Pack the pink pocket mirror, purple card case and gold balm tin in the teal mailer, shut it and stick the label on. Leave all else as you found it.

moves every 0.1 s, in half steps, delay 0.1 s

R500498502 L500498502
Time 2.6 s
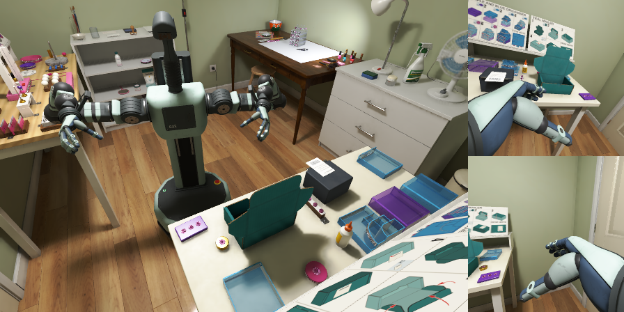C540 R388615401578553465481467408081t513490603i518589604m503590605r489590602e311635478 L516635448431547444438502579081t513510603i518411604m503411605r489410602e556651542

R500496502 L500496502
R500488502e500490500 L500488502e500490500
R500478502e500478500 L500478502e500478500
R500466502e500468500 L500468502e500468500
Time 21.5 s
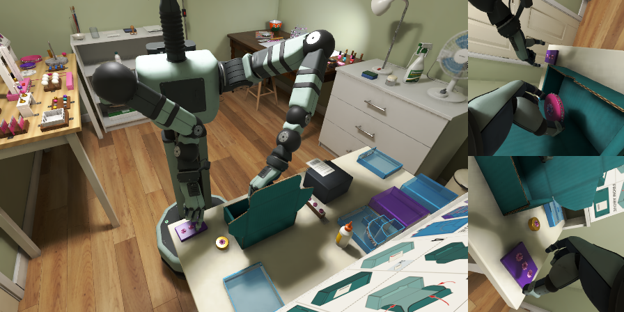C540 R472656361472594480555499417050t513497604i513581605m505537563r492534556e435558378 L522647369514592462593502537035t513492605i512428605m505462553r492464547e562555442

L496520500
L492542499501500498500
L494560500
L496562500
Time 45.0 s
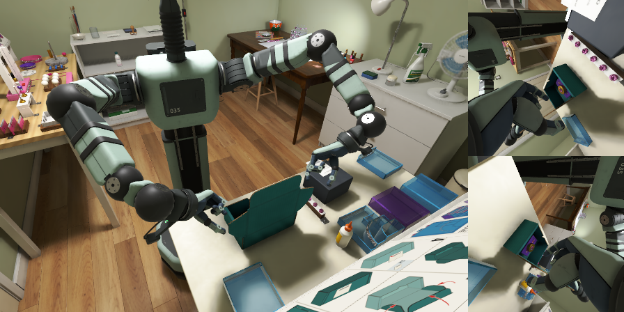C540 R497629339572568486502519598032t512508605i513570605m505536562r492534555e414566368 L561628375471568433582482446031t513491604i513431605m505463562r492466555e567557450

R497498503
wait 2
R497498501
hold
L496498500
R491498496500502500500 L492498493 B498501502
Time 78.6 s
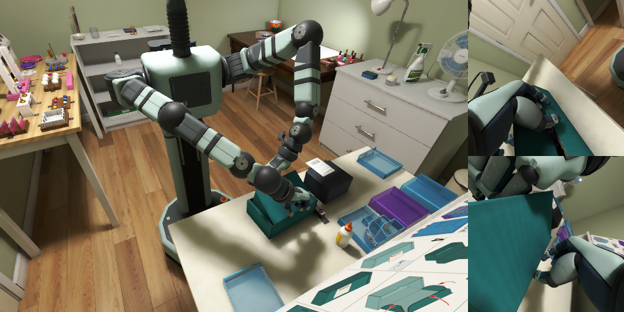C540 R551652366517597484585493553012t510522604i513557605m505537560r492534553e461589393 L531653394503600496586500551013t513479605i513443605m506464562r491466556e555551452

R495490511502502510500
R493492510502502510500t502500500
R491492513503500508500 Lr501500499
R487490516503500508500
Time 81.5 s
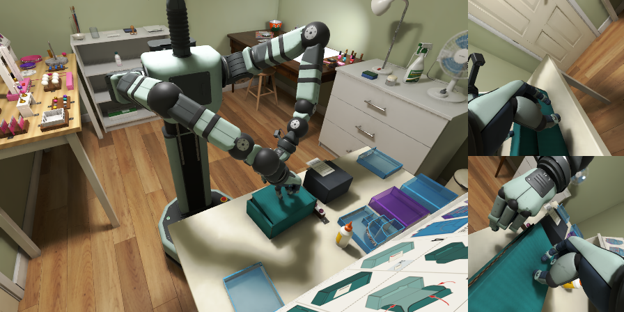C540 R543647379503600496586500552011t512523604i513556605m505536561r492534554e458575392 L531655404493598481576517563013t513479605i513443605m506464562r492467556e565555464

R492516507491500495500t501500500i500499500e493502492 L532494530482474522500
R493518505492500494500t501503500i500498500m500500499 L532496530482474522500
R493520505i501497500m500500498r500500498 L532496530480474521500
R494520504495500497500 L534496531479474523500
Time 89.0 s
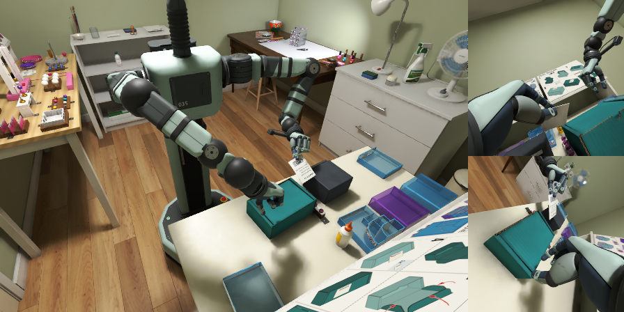C540 R528641360508599489583500556013t512521605i513558605m505536562r492534556e445569384 L553636409484545412469582548000t513467604i514458605m506464558r492466551e577595505

L433508415500498500500e497552400
L435508411e488558413
L438508410500498500500e481560423
L441510418e474558431
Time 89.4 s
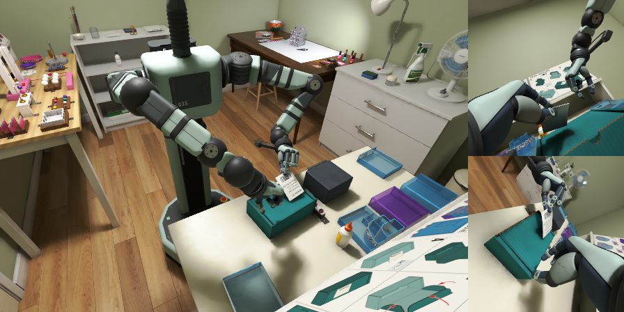C540 R528641360508599488583500556013t512521605i513558605m505536562r492534556e445569384 L539638388485545412468582547000t513467604i514458605m506464558r492466551e576607480

L456524446498498499500e474554449
L472540479e478550478
L484542501e484544501
L490534506500500500500e487534507
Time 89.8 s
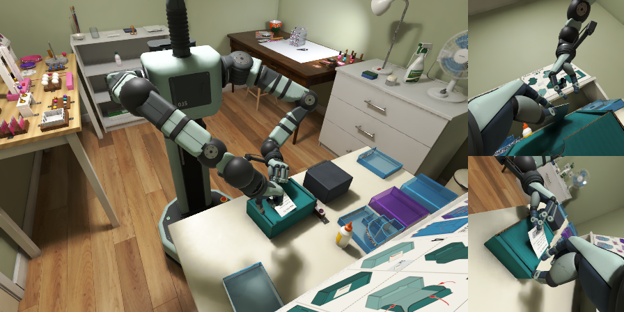C540 R528641360508599488583500556013t512521605i513558605m505536562r492534556e445569384 L533645381486544411468583546000t513467604i514458605m506464558r492466551e571618474

L495522506e492522507
hold
hold
hold
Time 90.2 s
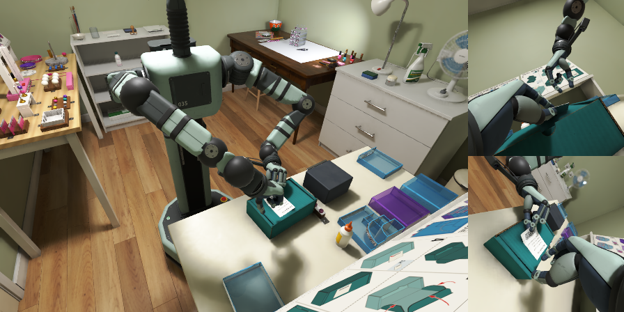C540 R528641360508599488583500556013t512521605i513558605m505536562r492534556e445569384 L532648382486544411468583546000t513467604i514458605m506464558r492466551e570621475

R516502517502498496500 L496494503500498500500
R536504532504496493500 L496492504
R551506541505496491500 L496494504500496500500
R554506543505498489500 L495498506500494500500e495512502
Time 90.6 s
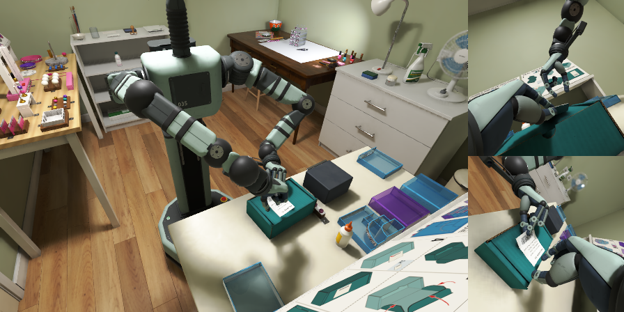C540 R533642364511599490582497558013t512521605i513558605m505536562r492534556e447571385 L532648382487544411467583546000t513467604i514458605m506464558r492466551e570621476

R553508545505498489500 L493502505500494500500e494518508
R549508541505496489500 L494504504e492518507
R537512532505496491500 L495502502
R521516520503498495500
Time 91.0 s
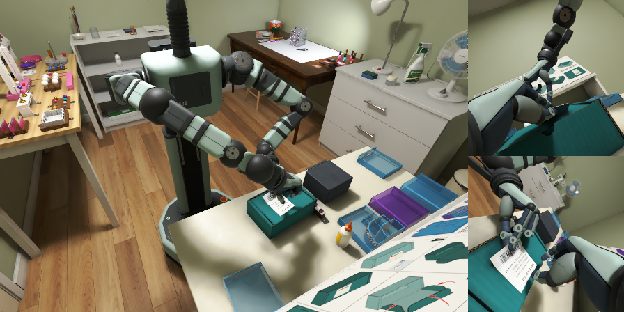C540 R545644374519598495580488559013t512521605i513558605m505536562r492534556e455579388 L532648383490544411466583545000t513467604i514458605m506464558r492466551e569624477

R508520511
R500522504
R496524503
R496522503
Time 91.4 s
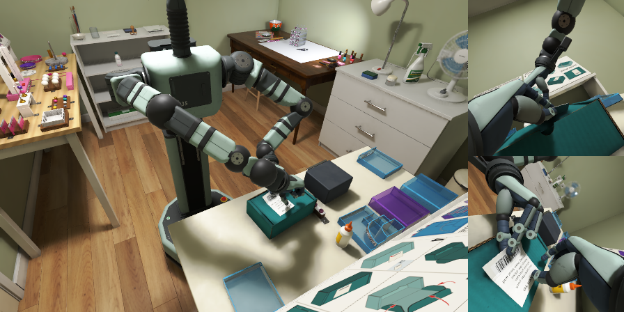C540 R547648375519598496580487559013t512521605i513558605m505536562r492534556e456582389 L532648383490544411466583545000t513467604i514457605m506464558r492466551e568624477

R496512503
hold
hold
Lt501498500i500501500
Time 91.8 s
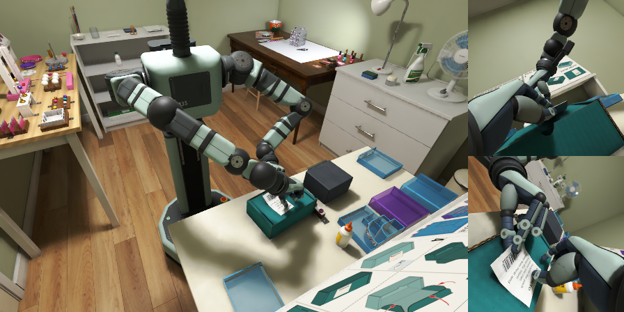C540 R547650375520598496579487559013t512521605i513558605m505536562r492534556e457584389 L532648383490544411466583545000t513467604i514457605m506464558r492466551e568624477

L500496500t499500500i500499500
L501494498t500501500
L501492498
Rt501499499 L501492498t500501500i500499501
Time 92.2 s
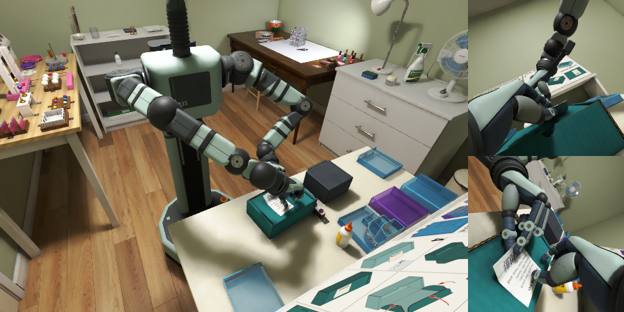C540 R547650375520598496580487559013t512521605i513558605m505536562r492534556e457584389 L532648383490544411466583545000t513468605i514456605m506464558r492466551e569624477

Lt500502500
L498496499t500506500i499495500
L498496499t500510500i499490500m500500502r500500502
Lt500512499m500500503r500501503
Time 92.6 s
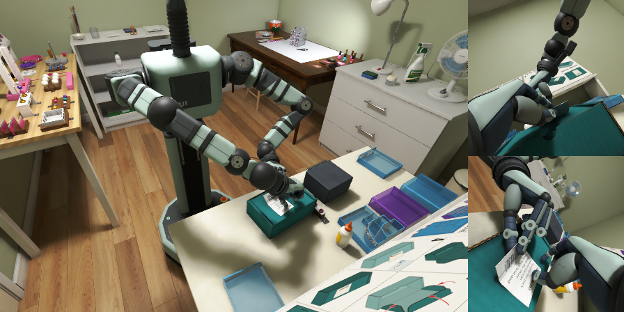C540 R547650375519598496580487559014t513521604i513558605m505536562r492534556e457584389 L532647382490544411466583545000t513471605i514455606m506464558r492466551e569623477

Rt501499501 Lt499511499i499492499m500500504
L496498503m500500502r500500502
Rt500499501 Lm500500501
Rt500499501 L496498504t500501500r500500501
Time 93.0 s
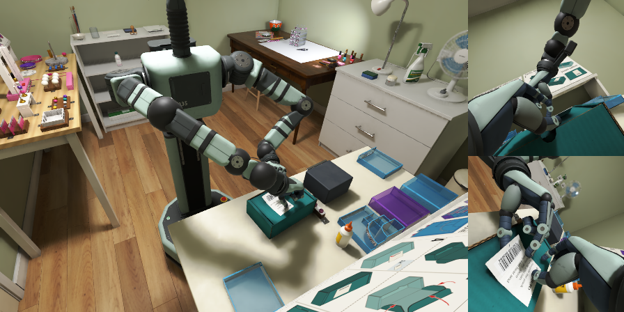C540 R547650375520598496579487559013t513521604i513558605m505536562r492534556e457584389 L532647382490544411466583545015t512483604i513445605m506464562r492466555e569623477

Lt501500500m500500501
L496500504t501499500
Lt501499500
L496500504t501498501
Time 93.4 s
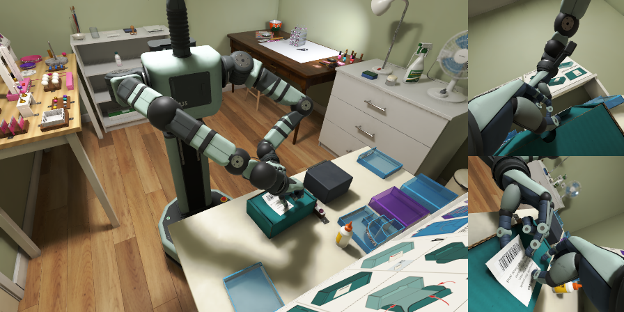C540 R547650375520598496579487559013t513521605i513558605m505536562r492534556e457583389 L532647382490544411466583545014t512481604i513445605m506464562r492466555e569623477

Rt499498500
Lt501498501
L496498503t500498500
Lt500497500
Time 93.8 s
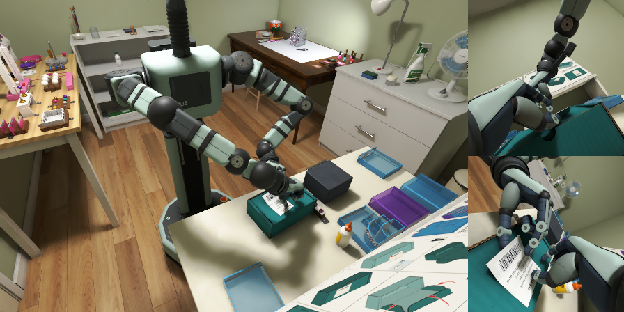C540 R547650375520598496579487559013t513521604i513558605m505536562r492534556e457584389 L532647383490544411466583545012t513479605i513445605m506464563r492466555e569623477

Lt500497500
L496498503
L495498506e497508510
Rt499498501 L491500513e497512519
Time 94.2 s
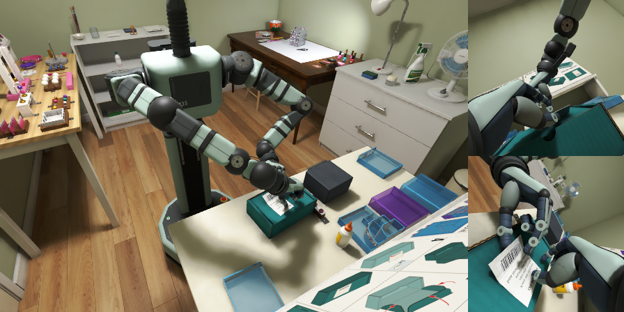C540 R547650375520598496579487559013t513521604i513558605m505536562r492534556e457584389 L531647383490544411466583545010t513477605i513445605m506464563r492466555e569623477

L490498524e498510521
L493494532
L502492537500504500500
L524486546500510500500
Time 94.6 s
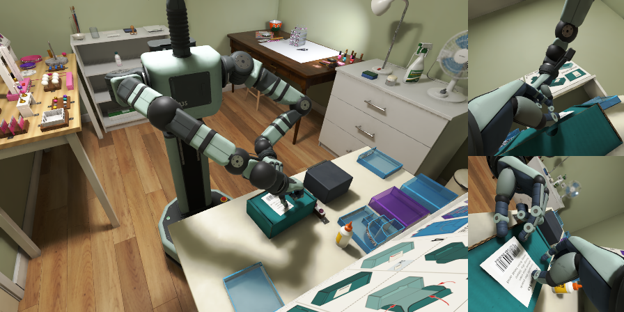C540 R547650375520598496579487559013t513521605i513558605m505536562r492534556e457584389 L531646389489544411466583545009t513476605i513445605m506464563r492466555e570624483

L549478554500516500500
L565472562500518500500
L570470565500520500500
Rt499498500 L562472558500520500500
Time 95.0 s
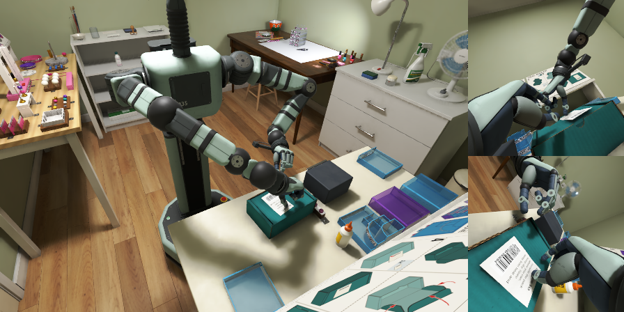C540 R547650375519598496580487559014t513521605i513558605m505536562r492534556e457584389 L541641400480544413471583548009t513476605i513445605m506464563r492466555e575612496

L550478548500516500500
L528488528
L509496509
Rt500498500
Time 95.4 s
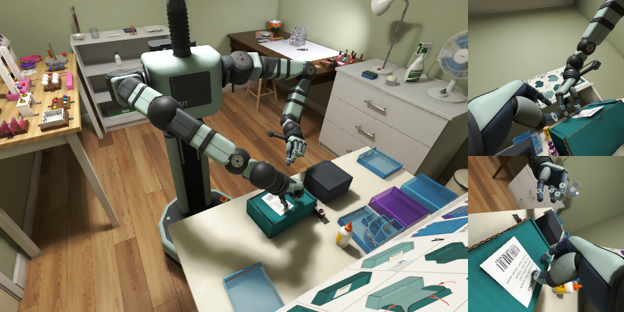C540 R547650375520598496579487559014t512521605i513558605m505536562r492534556e457584389 L549638408472544415476583551009t513476605i513445605m506464563r492466555e575600510

L496498498500500500500
R496502500
R487496495496498504500 L497498501
R477490488492498512500
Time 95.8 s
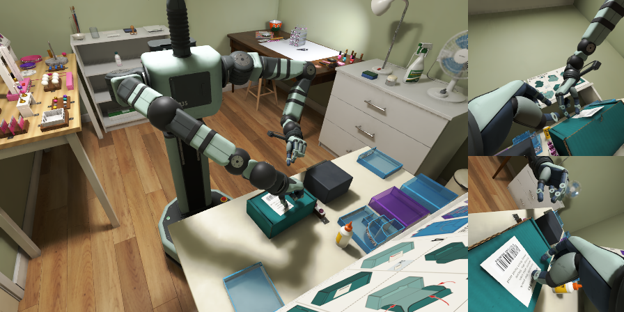C540 R547650375519598495579487559013t513521604i513558605m505536562r492534556e457584389 L549638408472544415476583551009t513476605i513445605m506464563r492466555e575600510

R471492486490496515500t500499500
R471500487490496515500t500501500
R479510494
R489516499496500503500
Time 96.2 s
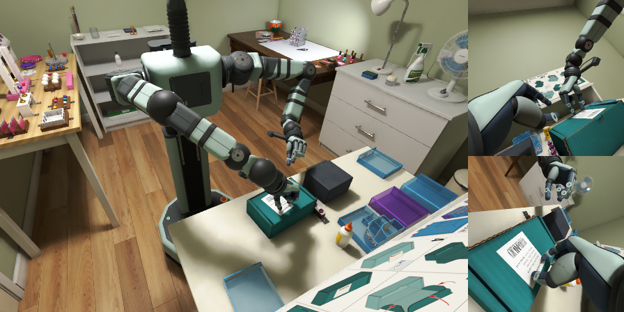C540 R542650372510599489578499562015t512520605i513558605m505536562r492534556e457580390 L549638408472544415476583551009t513476605i513445605m506464563r492466555e575600510

hold
R496510500t500501500
hold
hold
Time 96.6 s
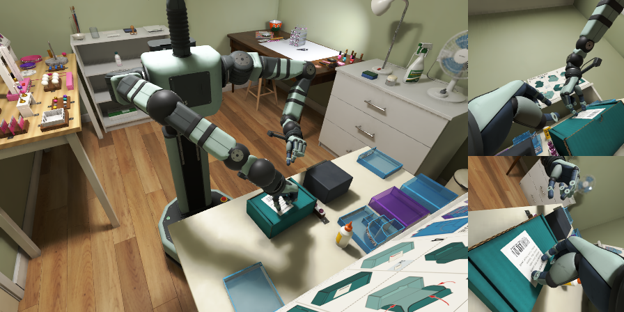C540 R541651372510599488579500562014t512520605i513558605m505536562r492534556e457580390 L549638408472544415476583551009t513476605i513445605m506464563r492466555e575600510

hold
R496508500
R494500504
R489492508
R479492523496500498500
R470494537496500496500
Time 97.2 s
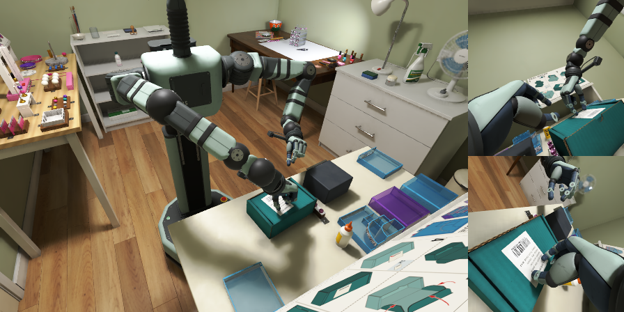C540 R541650372509599488579500562014t512521605i513558605m505536562r492534556e456578390 L549638408472544415476582551009t513476605i513445605m506464563r492466555e575600510

R475506532
R487514513
R497512501
R498510499
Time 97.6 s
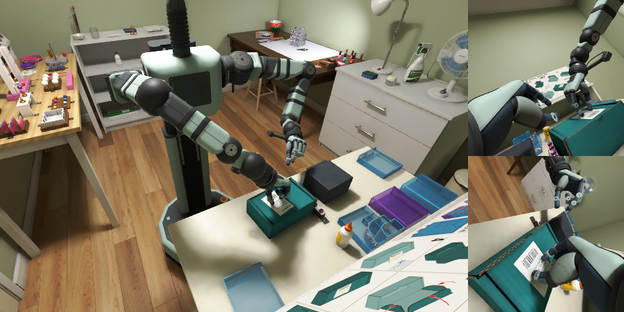C540 R537651377511598486579500562013t512521605i513558605m505536562r492534556e453572388 L549638408472544415476583551009t513476605i513445605m506464563r492466555e575600510

hold
R496510498
hold
R496508498
R495500502
R489490508498500499500i499501500
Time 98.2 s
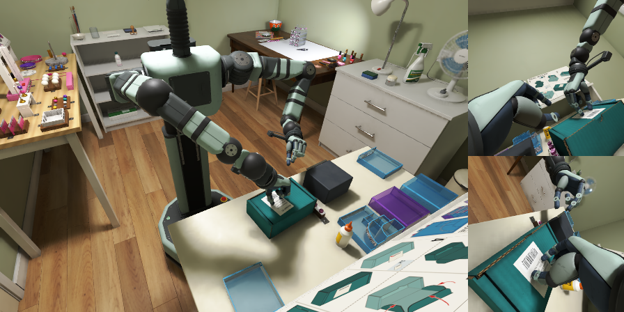C540 R537651377511598486578500562014t512521605i513557605m505536562r492534556e453572388 L549638408472544415476583551009t513476605i513445605m506464563r492466555e575600510

R479488523496500498500e480472495
R470490537496500496500
R474504529
R487518513i500499500
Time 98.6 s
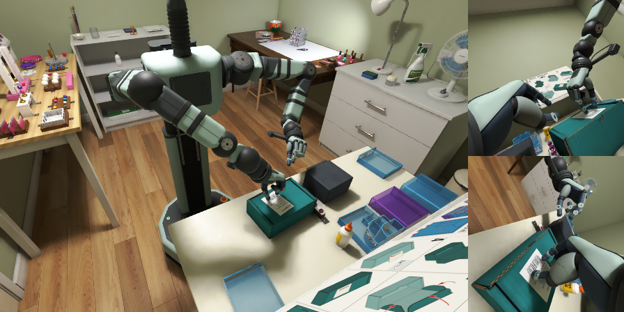C540 R533650382513598484579500562014t512521605i512558605m506536562r492534556e449566387 L549638408472544415476583551009t513476605i513445605m506464563r492466555e575600510

R497518501
hold
R498510499
hold
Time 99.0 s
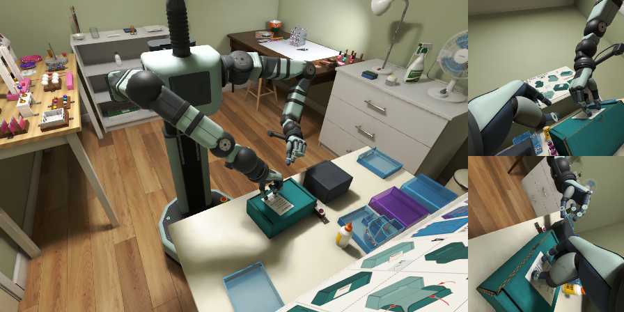C540 R533651383513598484579500562014t512520605i512557605m506536562r492534556e449566387 L549638408472544415476583551009t513476605i513445605m506464563r492466555e575600510

hold
R500508500i501501500
R506500505504498496500
R515490514510496489500
R520488519513496484500t501503499
R518490518511496483500t500501499i499500500
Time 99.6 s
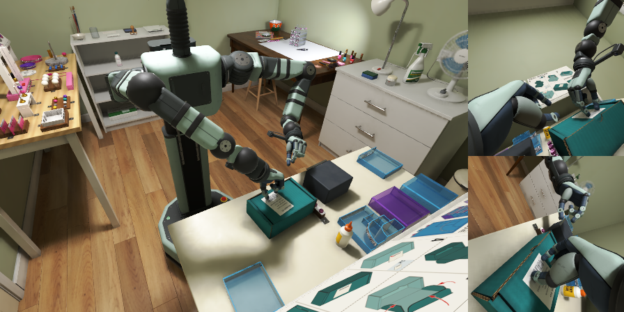C540 R535651384516598487578496563014t512520605i513558605m506536562r492534556e448568387 L549638408472544415476582551009t513476605i513445605m506464563r492466555e575600510

R509502513
R502510505t500499500
R499508502501500498500
R497504501
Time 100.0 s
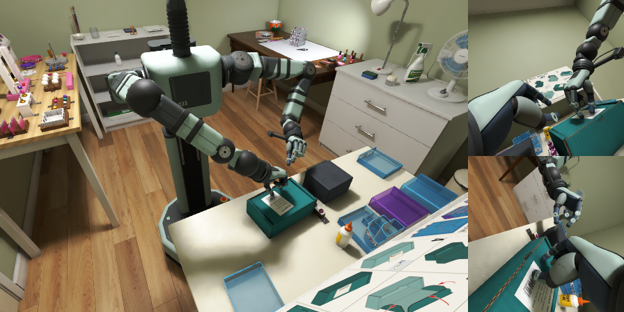C540 R538651386523597492576487564013t513521604i512558605m506536562r492534556e448571385 L549638408472544415476583551009t513476605i513445605m506464563r492466555e575600510

hold
Rt500500501
hold
Rt500499501
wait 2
R499498497502500501500
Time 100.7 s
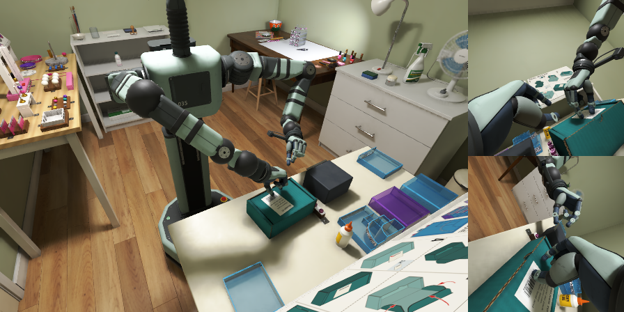C540 R538650386524597492576486564013t513521605i512558605m506536562r492534556e448571385 L549638408472544415476583551009t513476605i513445605m506464563r492466555e575600510

R505490491
R517490475504500502500
R523494467504500502500
R516504477504500502500
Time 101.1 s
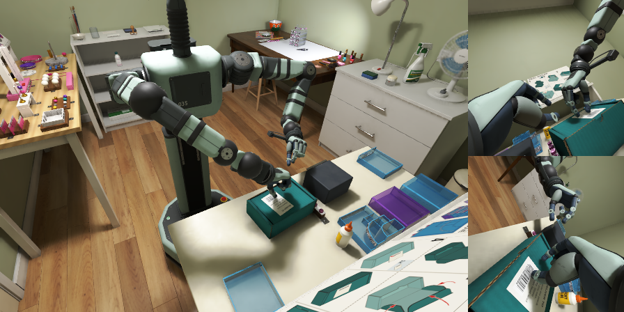C540 R540649383523597494576486563014t513521605i512558605m506536562r492534556e449572385 L549638408472544415476583551009t513476605i513445605m506464563r492466555e575600510

R505510491
R498508499
hold
hold
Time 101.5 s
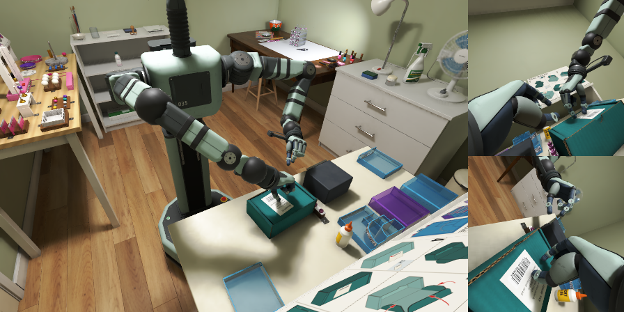C540 R542650381522597495576486563014t512521605i512558605m506536562r492534556e451577386 L549638408472544415476583551009t513476605i513445605m506464563r492466555e575600510

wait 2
Rt500500499
hold
R497504501500500500500
R500496500
